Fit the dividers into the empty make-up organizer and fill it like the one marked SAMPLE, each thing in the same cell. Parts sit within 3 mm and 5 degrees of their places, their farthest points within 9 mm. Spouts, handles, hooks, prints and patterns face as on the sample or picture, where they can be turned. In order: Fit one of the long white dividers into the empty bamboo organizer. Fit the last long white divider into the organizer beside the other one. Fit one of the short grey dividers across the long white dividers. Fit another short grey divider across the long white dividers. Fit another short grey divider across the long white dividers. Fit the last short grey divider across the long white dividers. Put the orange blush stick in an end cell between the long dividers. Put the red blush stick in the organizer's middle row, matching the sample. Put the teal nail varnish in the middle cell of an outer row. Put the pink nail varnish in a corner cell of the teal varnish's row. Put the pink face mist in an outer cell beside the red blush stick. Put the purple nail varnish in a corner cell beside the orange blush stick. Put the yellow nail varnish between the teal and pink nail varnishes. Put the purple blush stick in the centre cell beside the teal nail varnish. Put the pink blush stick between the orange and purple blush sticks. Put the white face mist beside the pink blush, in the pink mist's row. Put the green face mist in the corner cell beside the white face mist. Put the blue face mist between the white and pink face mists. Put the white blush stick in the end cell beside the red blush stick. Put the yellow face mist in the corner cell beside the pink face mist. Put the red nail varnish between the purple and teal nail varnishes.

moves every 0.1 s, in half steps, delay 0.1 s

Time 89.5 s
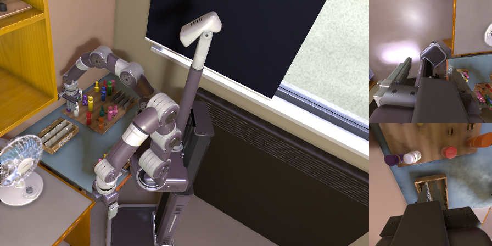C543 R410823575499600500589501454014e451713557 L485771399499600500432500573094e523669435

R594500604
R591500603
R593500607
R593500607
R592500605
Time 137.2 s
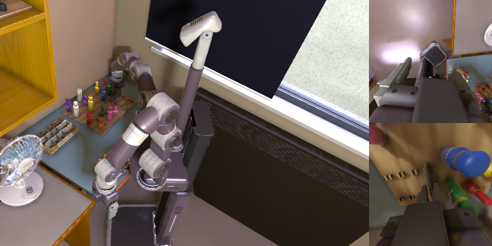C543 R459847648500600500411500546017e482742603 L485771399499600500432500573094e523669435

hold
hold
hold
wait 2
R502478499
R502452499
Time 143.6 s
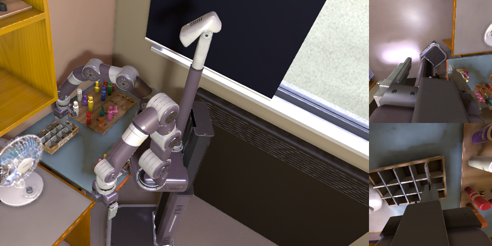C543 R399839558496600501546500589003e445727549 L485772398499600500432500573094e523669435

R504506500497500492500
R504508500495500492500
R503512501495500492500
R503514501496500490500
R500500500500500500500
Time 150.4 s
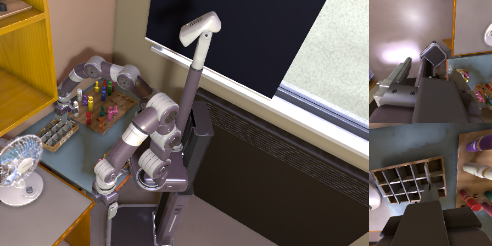C543 R398835561493600503541500591003e446723550 L484772399499600500432500573094e523669435

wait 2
R504494502
R502494503
hold
R503496501
hold
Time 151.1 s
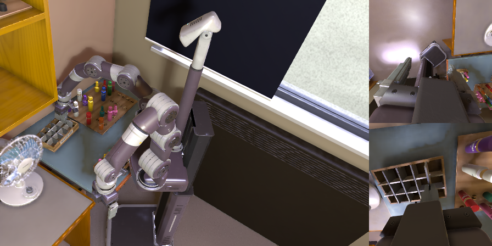C543 R398835562493600503540500592003e446723551 L484772399499600500432500573094e523669435

hold
R501496502
R502496503500498500500
hold
R503494501
hold
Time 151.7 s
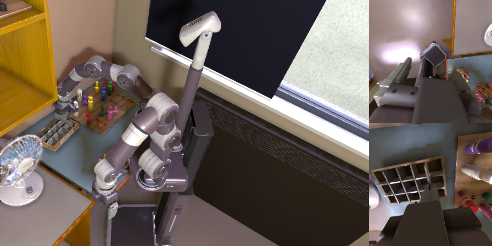C543 R398835563493600502539501592003e446724551 L484772399499600500432500573094e523669435

hold
R503496501503498501500
R502496503
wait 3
R503494501
R502494503500498500500
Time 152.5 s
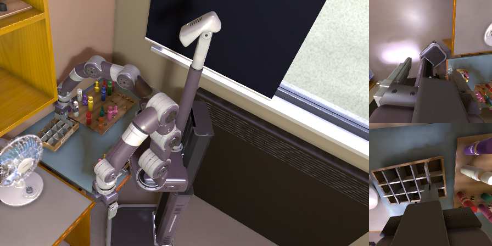C543 R398835563492600503538500592003e446724551 L484772399499600500432500573094e523669435

hold
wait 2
R503496501
R502496503
hold
hold
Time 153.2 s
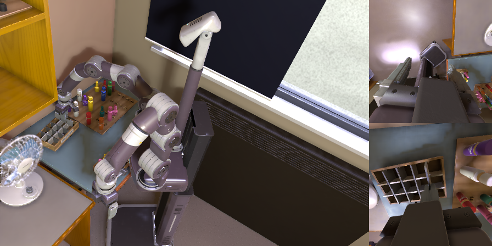C543 R398835564492600503537500593003e446724552 L484772399499600500432500573094e523669435

hold
R503494501500498500500
hold
hold
R503496501
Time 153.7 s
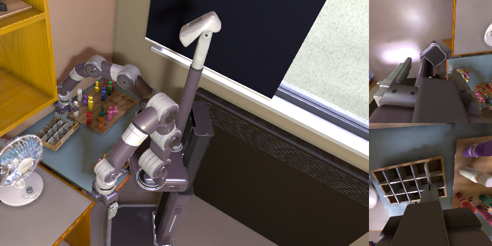C543 R398835565492600503537500593003e446724552 L484772399499600500432500573094e523669435

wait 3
R503498501499498498500
R501502502
R501504502
R502504499
hold
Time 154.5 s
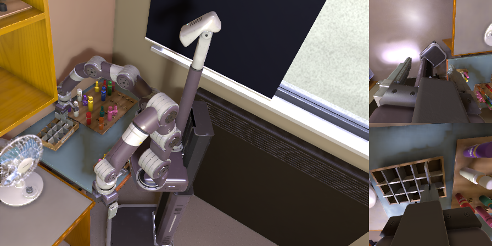C543 R398836565493600502536500593003e446725552 L485771399499600500432500573094e523669435

R503504498
R503504498
R502496499500500500500
R504496500
hold
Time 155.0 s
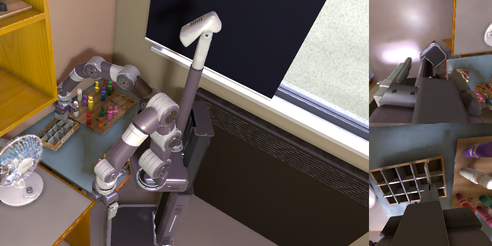C543 R398836565493600503536500593003e446725552 L484772399499600500432500573094e523669435

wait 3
R503496498
R505498497
R505500497
R503504498
R504504500
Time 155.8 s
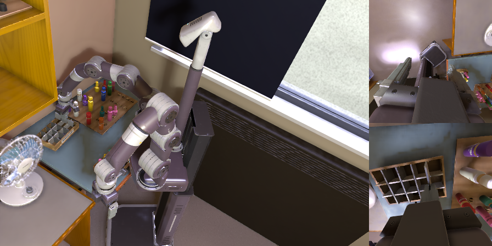C543 R399836565493600503536500593003e446725552 L485771399499600500432500573094e523669435

R506506498
R508508497499500498500
R508508497498500497500
R506508498497500495500
R504506500498500494500
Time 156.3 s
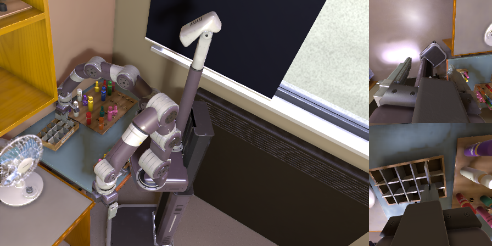C543 R399837565493600503536500593003e446726552 L484772399499600500432500573094e523669435

R504506500498500494500
R504508500498500494500
R503510501497500495500
R503512501497500495500
R501512502
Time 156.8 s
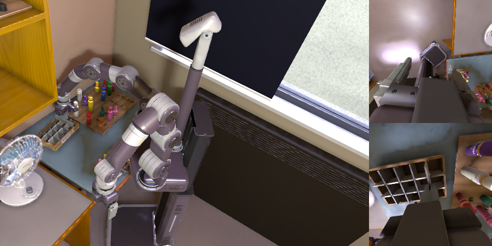C543 R399838565498600501536500593003e445728553 L485772398499600500432500573094e523669435

R503512501500500496500
R502514499
R502512499
hold
hold
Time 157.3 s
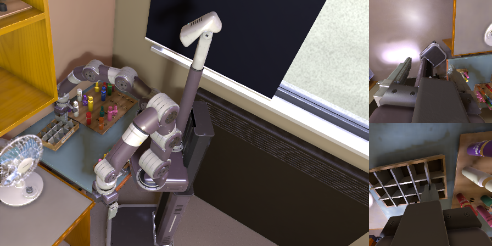C543 R398841565500600501536499593003e444731553 L485772398499600500432500573094e523669435

hold
R504506500
R504510500
R503514501
R502514499
R503514498
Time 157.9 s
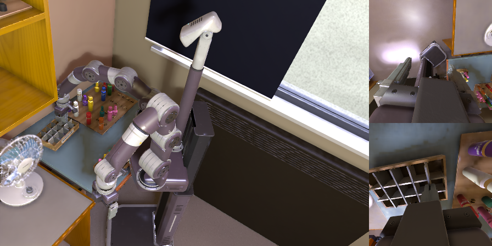C543 R398842565500600500536500593003e443732553 L485772398499600500432500573094e523669435

R503512498
R504514500
R504514500
R504516500
R503516498
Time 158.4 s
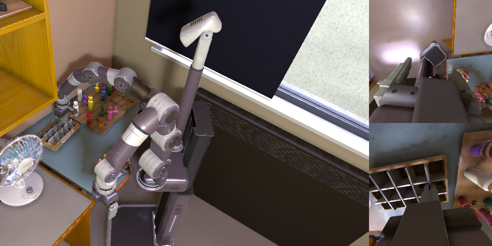C543 R398844565500600500536500593003e443735553 L485772398499600500432500573094e523669435

R503518498
R504518500
R504522500
R504524500
R504526500
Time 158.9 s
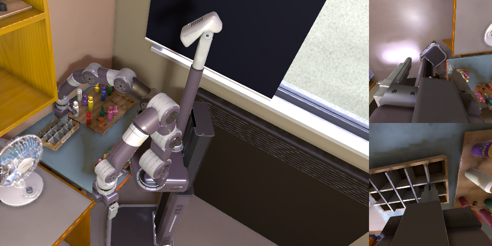C543 R398846565501600500536500593003e442737554 L485772398499600500432499573094e523669435

hold
R500498500500500500500
hold
R498498501
hold
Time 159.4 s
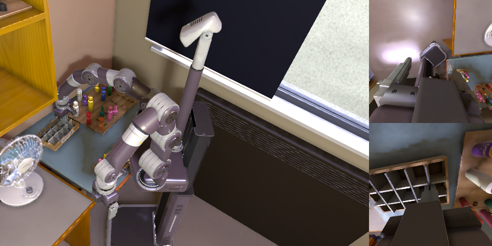C543 R398846565501600500536500593003e443737553 L484772399499600500432500573094e523669435

hold
hold
R502496499
hold
hold
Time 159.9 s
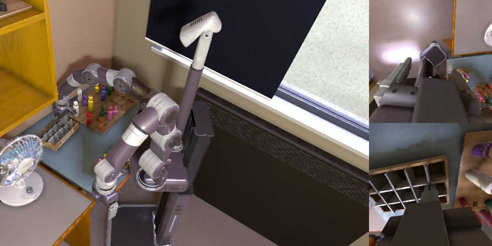C543 R398846565501600500536500593003e442737553 L484771399499600500432500573094e523669435

hold
R502498499500500500511
hold
hold
R503500501
hold
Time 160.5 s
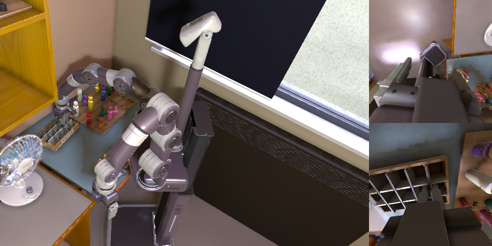C543 R398846565502600500536499593014e442737553 L485771399499600500432500573094e523669435

hold
R503480501500502500500
R510460501498506501504
R531444504499524503500
R556440507500546500506
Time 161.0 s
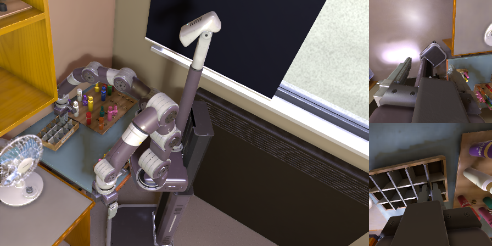C543 R398842565501600499538500592018e443733554 L484772399499600500432500573094e523669435

R582448510500568500500
R598464513499584498506
R608478514497592499500
R609486516497594499507
R609490516497594499500
